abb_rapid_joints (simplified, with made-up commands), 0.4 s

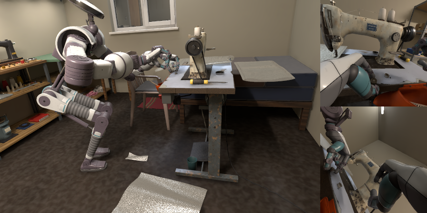R joints 99 77 -78 142 -26 -54 76, 700 -233 868, 86 -7 -51, 48 43 76, 13, tips 24 35 134, 26 82 135, 9 55 93. L joints 73 26 -33 115 51 -61 45, 744 -66 774, -5 -69 -72, -95 26 -19, 13, tips 22 -35 153, 23 -81 155, 9 -56 81. Torso joints 215. Base. Camera 522 -1602 1132, 6 92 -39, 99 -10 -8
T_ROB_R: MoveAbsJ [99.0,77.0,-77.9,141.7,-26.1,-53.7,75.8], v10, fine, tool0;
T_ROB_R: g_MoveTo 13.2;
T_ROB_R: Set_thumb [24.0,34.6,133.7];
T_ROB_R: Set_index [26.1,81.8,135.1];
T_ROB_R: Set_middle [8.6,54.7,92.6];
T_ROB_L: MoveAbsJ [73.3,26.0,-33.2,114.9,50.9,-61.4,45.2], v10, fine, tool0;
T_ROB_L: g_MoveTo 13.4;
T_ROB_L: Set_thumb [21.6,-34.5,152.9];
T_ROB_L: Set_index [23.2,-81.0,154.8];
T_ROB_L: Set_middle [9.1,-55.6,81.0];
Set_torso [215.0];
Set_base [0.0,0.0,0.0];

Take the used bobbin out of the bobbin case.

T_ROB_R: g_MoveTo 12.7;
T_ROB_R: Set_thumb [24.1,35.1,133.7];
T_ROB_R: Set_index [26.3,81.2,135.0];
T_ROB_R: Set_middle [8.6,54.7,92.7];
T_ROB_L: MoveAbsJ [73.2,26.2,-33.2,115.2,51.0,-61.4,45.3], v10, fine, tool0;
T_ROB_L: g_MoveTo 14.7;
T_ROB_L: Set_thumb [21.6,-33.6,152.9];
T_ROB_L: Set_index [23.2,-83.0,154.8];
T_ROB_L: Set_middle [9.1,-55.5,86.3];
Set_base [-0.1,0.1,0.0];
